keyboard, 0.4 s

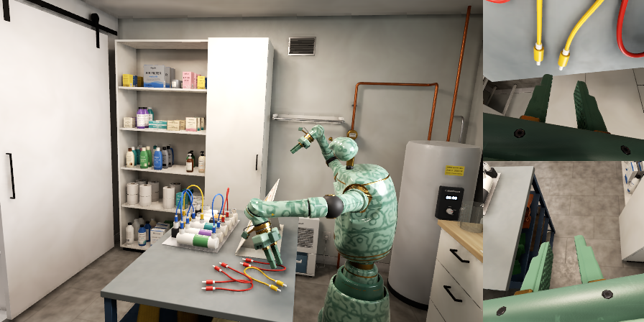R 358 278 2056, -74 67 2, -4 -8 100, 28. L 153 565 1059, 38 87 -31, 64 -1 77, 28. Base. Camera 642, 1 17 98, 100 -4 0

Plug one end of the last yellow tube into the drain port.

L> a1 f4 k1 e1 l1
